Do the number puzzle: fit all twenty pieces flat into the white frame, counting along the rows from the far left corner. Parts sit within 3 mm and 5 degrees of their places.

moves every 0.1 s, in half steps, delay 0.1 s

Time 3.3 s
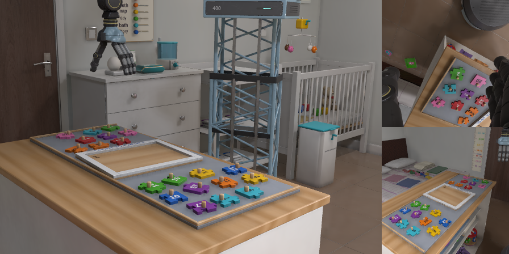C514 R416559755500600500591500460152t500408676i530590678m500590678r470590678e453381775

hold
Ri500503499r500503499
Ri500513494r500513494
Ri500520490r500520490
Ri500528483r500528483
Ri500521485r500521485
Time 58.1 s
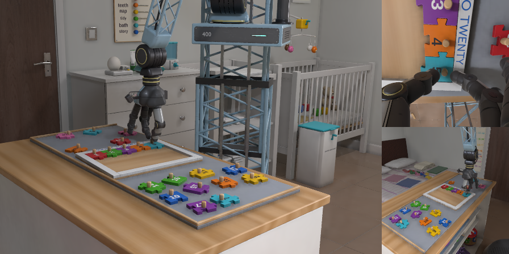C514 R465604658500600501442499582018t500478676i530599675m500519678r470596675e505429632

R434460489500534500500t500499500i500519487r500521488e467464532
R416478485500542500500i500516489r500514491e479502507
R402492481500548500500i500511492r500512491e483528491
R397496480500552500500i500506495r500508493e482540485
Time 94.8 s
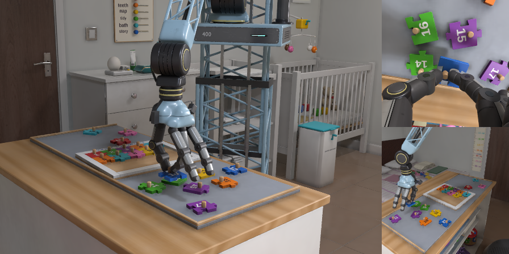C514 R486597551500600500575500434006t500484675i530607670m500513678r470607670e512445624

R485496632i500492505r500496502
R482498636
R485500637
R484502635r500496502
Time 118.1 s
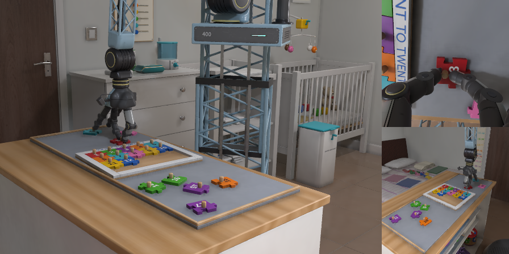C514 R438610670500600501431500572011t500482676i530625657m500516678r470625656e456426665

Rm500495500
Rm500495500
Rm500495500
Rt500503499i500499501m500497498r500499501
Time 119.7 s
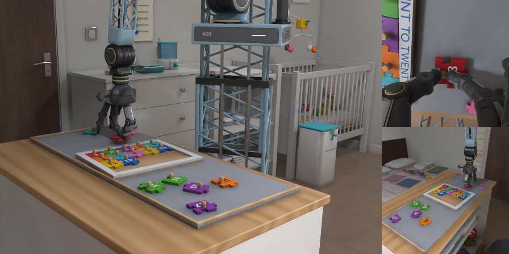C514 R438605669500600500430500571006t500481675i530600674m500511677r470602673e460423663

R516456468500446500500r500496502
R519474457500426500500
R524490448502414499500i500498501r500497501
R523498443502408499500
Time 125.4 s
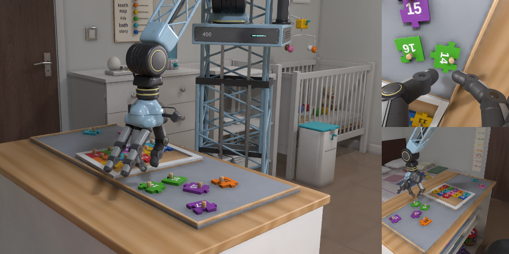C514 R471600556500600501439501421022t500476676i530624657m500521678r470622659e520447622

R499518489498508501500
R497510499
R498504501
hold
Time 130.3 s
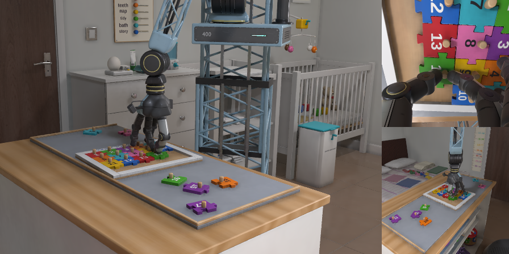C514 R471608627500600500441500581006t500483676i530594676m500513678r470602674e515431629

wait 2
R500500500t500504499m500495498r500503498
R500502500t500501500m500499500r500501500
Rt500499500m500501500
R500498500
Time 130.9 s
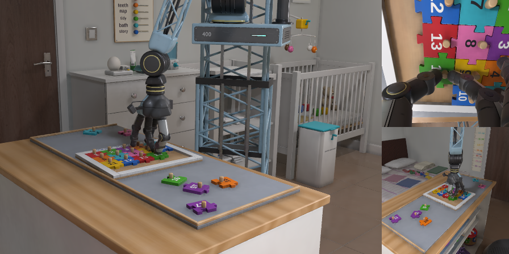C514 R471608627500600500441500581007t500483676i530594676m500514678r470602674e515431629

Rt500498500m500500499
R501496502i500502499m500501500
R501486502t500494500i500507497m500506500r500505497
R503474496i500517491m500507500r500513491
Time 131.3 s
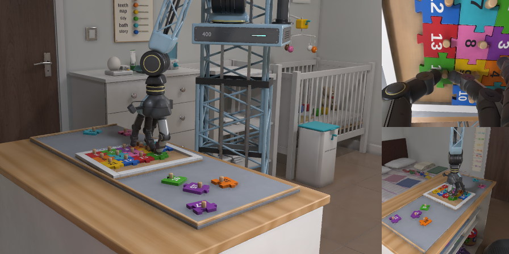C514 R471608627500600500442500581010t500481676i530594676m500515678r470603673e515431629

R510460481500498500500t500496500i500517490e545478502
R519452460500496500500i500516489r500509493
R533460429500494500500i500515489r500510492
R545476404502492499500r500509492
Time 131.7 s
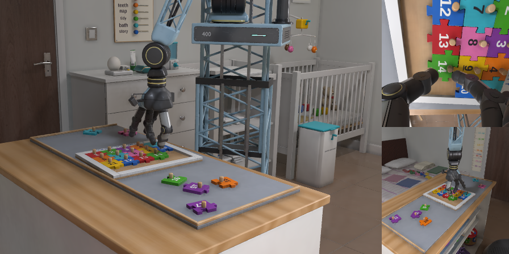C514 R473600623500600500440500580022t500476676i530613666m500521678r470615665e523426630

R554492387502490499500i500507495r500507494
R557498376500490500500e592542480
R559500373498490501500i500501499e586548482
R559500373500490500500e574548484
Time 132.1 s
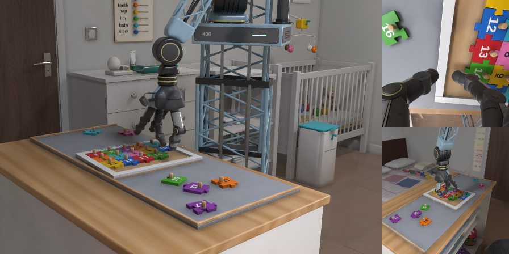C514 R483597600500600501436500576022t500476676i530623658m500522678r470624657e542431627

R559500373500490500500i500502498e559548487
R558502374498488501500e549548489
R557506381497490499500e539554487
R551508391497490499500
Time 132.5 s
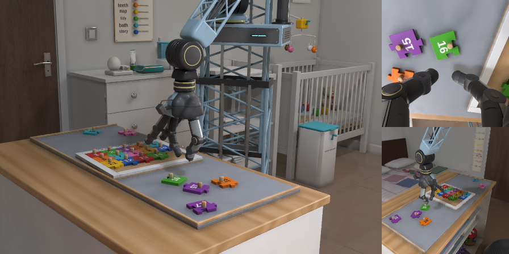C514 R496597573500600501430499571022t500476676i530623659m500522678r470625657e556442623

R539518414i500503497
R526524440498496501500
R513524470
R505518488497498499500
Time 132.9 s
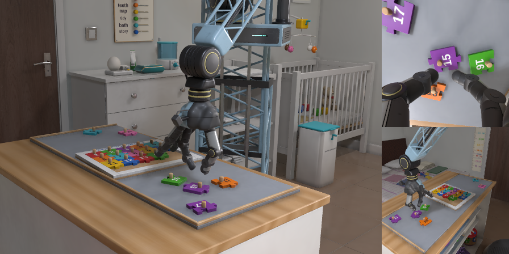C514 R505600555499600502426499568022t500476676i530623659m500522678r470625657e561454621

R497510499
hold
hold
hold
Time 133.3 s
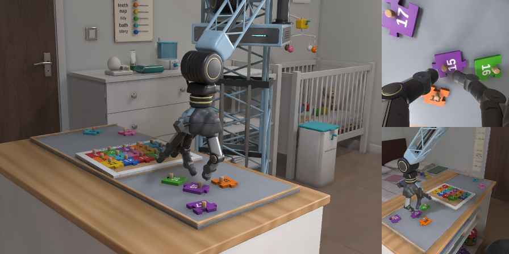C514 R505603553500600501426499567022t500476676i530622659m500522678r470625657e560456620

R501512502
R501524502
R500530500
R500526500t500502500i500502498m500499500
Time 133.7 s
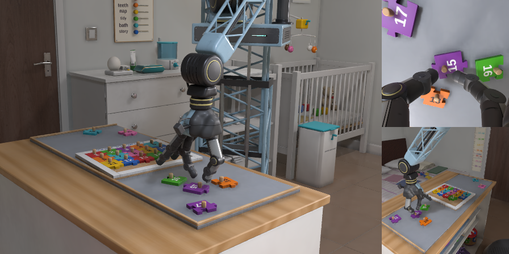C514 R506605553500600501426499567022t500476676i530622659m500522678r470625657e559458620

R498520501t500505500m500495500
R498512501t500505500
R500504500t500505500m500495500
Rt500505500m500495500
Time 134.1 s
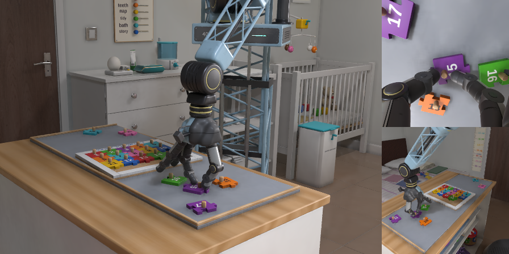C514 R505610553500600501426499567015t500479676i530621660m500518678r470625657e558461619

Rt500505500m500495500
Rt500501500m500495500
Rt500501499m500499499
Rt500504498i500502498m500495497r500498502
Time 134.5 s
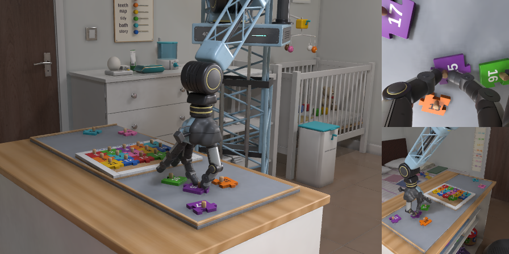C514 R506609553500600500426500567008t500482676i530621660m500514679r470625657e558461619

R500500500t500508497i500498501m500491496r500493506
R498484501t500509497i500494505m500489496
R497464504500498500500t500508497i500493506r500492506
R495446516500486500500i500494504m500489496r500492506
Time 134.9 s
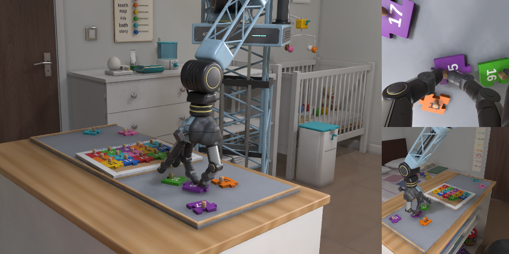C514 R505608553500600500426500567006t500484676i530615665m500513678r470618662e559460619

R493440532500470500500i500495503r500492506e500434516
R485452552500450500500i500495503r500492505e486430517
R479474569502436499500i500493504r500492505e452422517
R477490577502428499500i500492505r500492505e427424518
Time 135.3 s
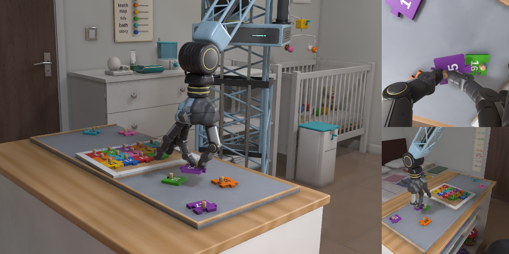C514 R503597562500600500411500545006t500484676i530608670m500513678r470608669e558447622

R476494580500424500500i500493504r500492505e424430520
R478498583500422500500
R479498585502420499500
R474500585503418501500i500497501r500499500
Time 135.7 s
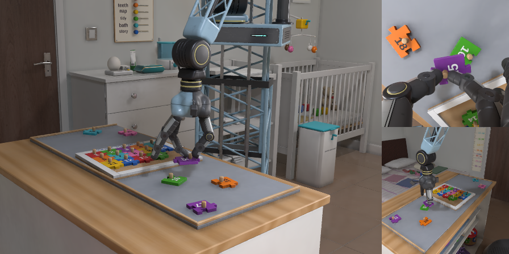C514 R499596579500600500400500490006t500484676i530601674m500513678r470600674e542431626

R472500589502416499500
R474500593502414499500
R471498596502410499500i500497501r500497501
R472500601502406499500
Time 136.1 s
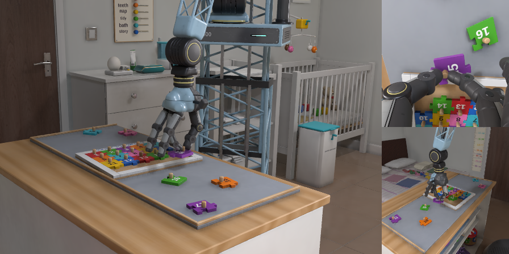C514 R493596598500600500425500434006t500484676i530598675m500513678r470599674e524421632

R471500603502404499500i500497501r500496501
R471500603500402500500
R472504601502406499500
R472508594502412499500
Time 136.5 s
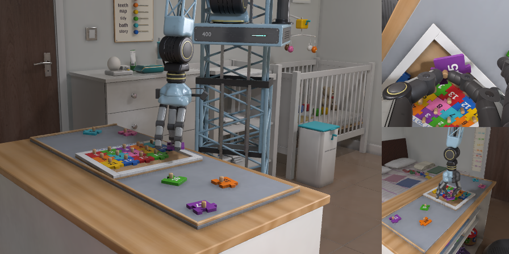C514 R487596619500600500487500401006t500484676i530594676m500513678r470595676e503415641

R478518579502426499500
R484528557500446500500
R490530535502468499500
R494526515
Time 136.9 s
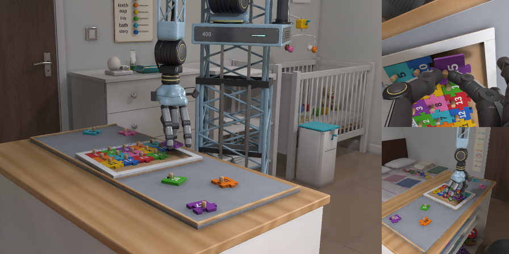C514 R483601634500600500535500406006t500484676i530594676m500513678r470595676e490416646

R499516503
R500506500501500502500
hold
hold
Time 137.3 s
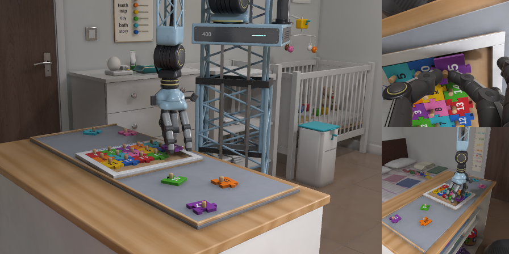C514 R483604635500600501538501408006t500484676i530594676m500513678r470595676e488419645

R500500500
R499506498
R499512498500498500500
R499514498
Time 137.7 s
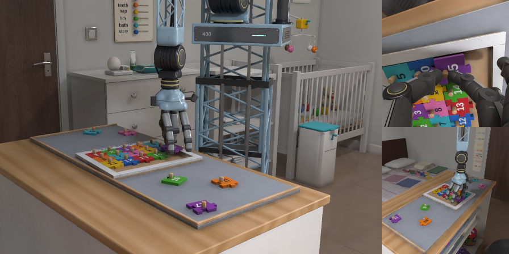C514 R482604635500600501538501408006t500484676i530594676m500513678r470595676e489419644

R500512500
R501510502
R500508500497500499500
R498508501
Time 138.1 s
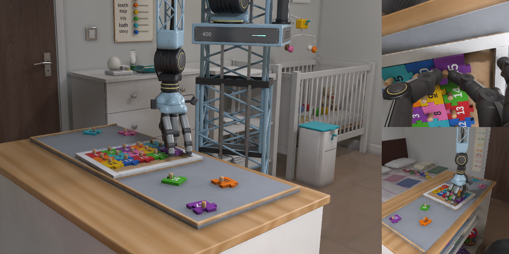C514 R483607635500600501539501408006t500484675i530594676m500513678r470595676e488422643

R498504501
hold
hold
hold
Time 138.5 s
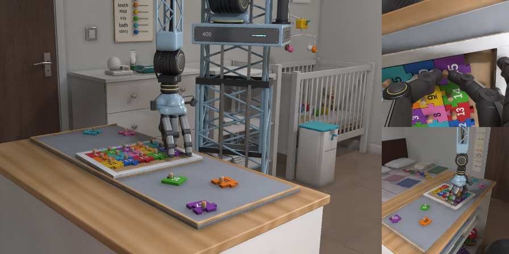C514 R482608635500600500539500408006t500484675i530594676m500513678r470595676e487423643

hold
R500502500t500503499m500494498
Rt500499500m500499500
Rm500501500
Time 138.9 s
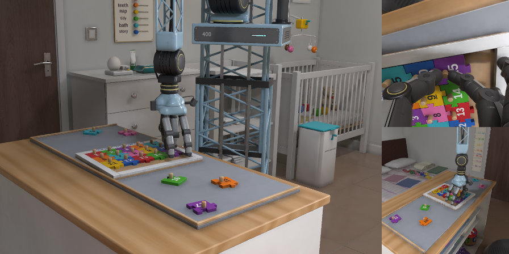C514 R482608635500600500539500408007t500483676i530594676m500514678r470595676e487423643

hold
R501498502t500499500m500501500
R500496500i500502499m500502500r500502499
R500486500t500495500i500504498m500506500r500504498
R500474496500498500500t500494500i500515492m500506500r500516492
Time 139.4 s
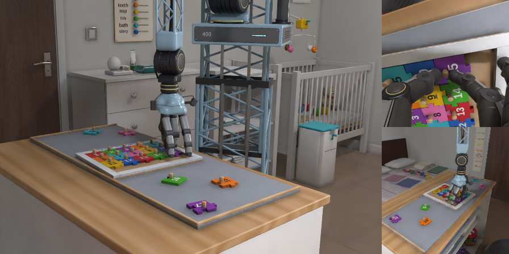C514 R482607635500600500539500408011t500481676i530595676m500516678r470595675e487423643

R501458481500494500500t500495500i500517491r500520489
R503450460500488500500i500516490r500516490
R505460426500480500500t500499500i500514490r500514490
R507478398503474501500i500512491r500510492
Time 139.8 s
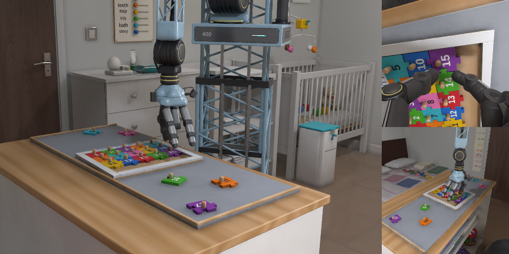C514 R483599629500600500545500410022t500476676i530613666m500521678r470615665e490416646

R507492377503468501500i500509493r500507494
R506498368500466500500
R506498368497464499500i500502498r500503497
R506500368497464499500r500503497
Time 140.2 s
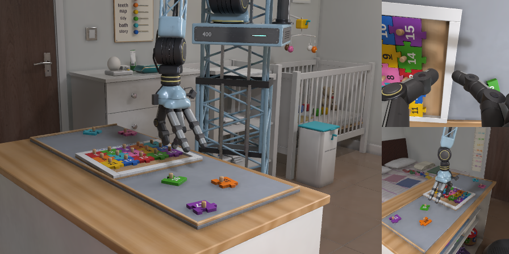C514 R484597603500600501564501423022t500476676i530624658m500521678r470620661e494418643

R507504373498466501500r500503497e506548469
R505510382500470500500e506554467
R507518409498476501500r500503497e502552471
R503524439497484499500r500503497e499546478
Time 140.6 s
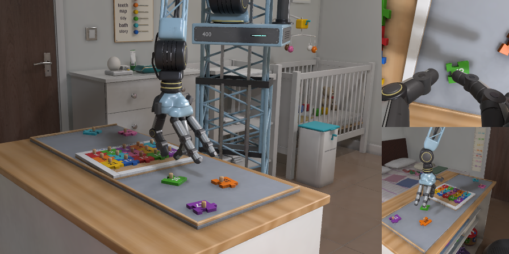C514 R486598577500600502581501441022t500476676i530624657m500521678r470618663e495428636

R500524468497492499500r500503497e498534485
R499518487498496501500r500504497e498518492
Re498508497
hold
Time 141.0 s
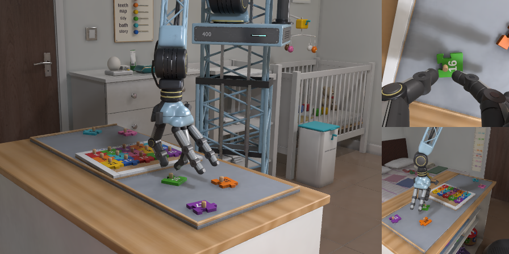C514 R486603571500600501584501446022t500476676i530624657m500521678r470617663e494436633

Rr500505496
Rr500505496
R500502500r500504496
R500512500
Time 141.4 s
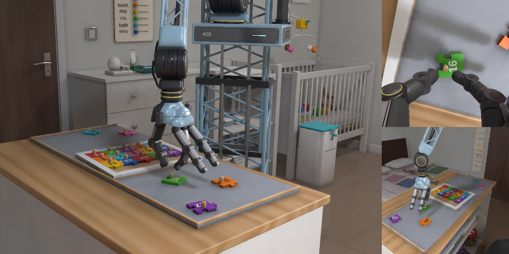C514 R486603571500600501584500446022t500476676i530624657m500522678r470623659e494436633

R500524500r500503497
R500530500r500503497
R500528500t500502500m500498500
R500518500t500505500m500495500
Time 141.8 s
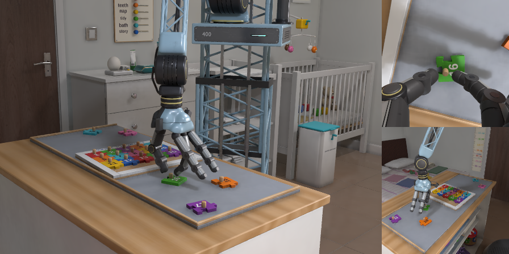C514 R486608571500600501584501446022t500476676i530624657m500521678r470621660e494439631

R500510500m500495500
Rt500505500m500495500
R501502502t500505500m500495500
Rt500505500m500495500
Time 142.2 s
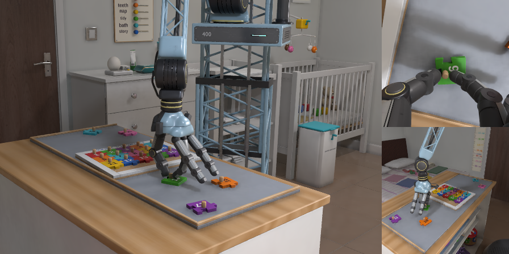C514 R486610571500600501584500446011t500481676i530624657m500516678r470621661e494442631

Rt500502500m500495500
Rt500502499m500497499
Rt500505498i500497503m500493497r500502498
R500500500t500508497i500493506m500489495r500498502
R498484501t500508497i500493506m500488495r500494505
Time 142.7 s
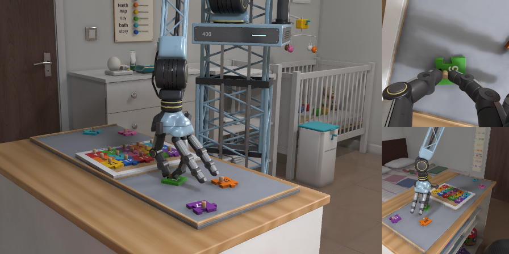C514 R486610571500600500584500446007t500483676i530623658m500514678r470620661e494441631

R497466502500502500500t500508497i500492506r500492506
R484446509500506500500i500492506m500488495r500492506
R466440517500512500500i500492506r500494504
R439452530500520500500i500492505r500495503
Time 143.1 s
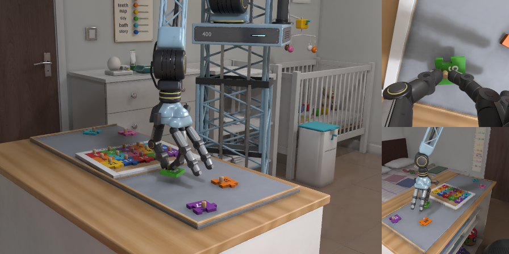C514 R484602572500600500582500443006t500484676i530613666m500513678r470611668e494436633

R419472539500528500500i500492505r500496503
R403490548502534499500i500492505r500495503
R397498549501536497500i500492505
R395506550500536500500r500499501
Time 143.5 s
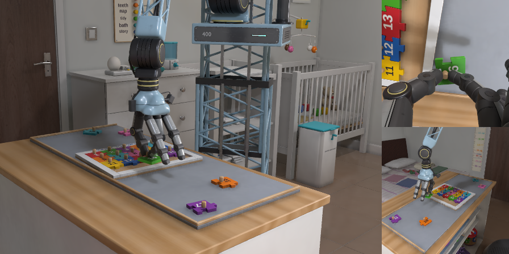C514 R466597581500600501569500427006t500484676i530604672m500513678r470605672e486430640

R405512547500532500500r500498501
R428522536500524500500
R449530524500518500500r500500499
R473530513r500499500
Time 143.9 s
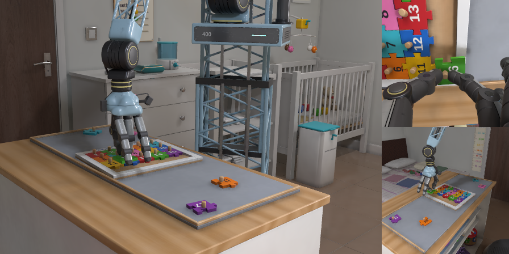C514 R448600589501600500552500414006t500484676i530599675m500513678r470603673e475432645

R491522505r500497501
Rr500494503
R500502500
Rr500495502
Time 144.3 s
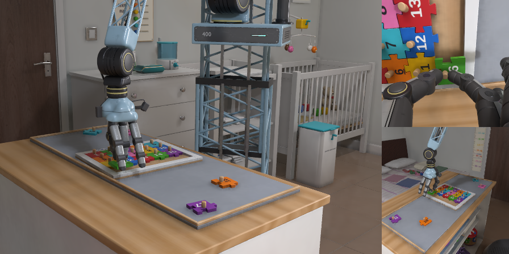C514 R446604590501600500550500413006t500484676i530599675m500513678r470599674e472436645

hold
R500500500
R500506500
R501510502
R501512502
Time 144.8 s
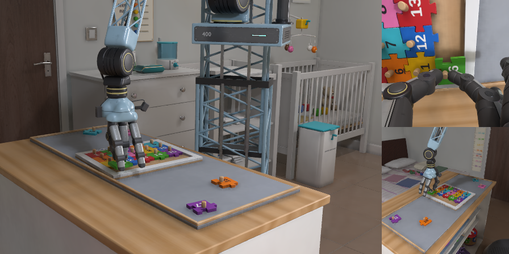C514 R446604590500600500550500413006t500484676i530599675m500513678r470595676e472436645

R500510500
R500510500
R501510502500502500500
R501508502
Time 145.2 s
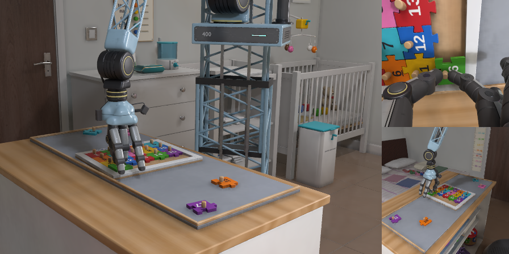C514 R446607590500600500550500413006t500484676i530599675m500513678r470595676e472438644

R500504500
hold
hold
R500500500
hold
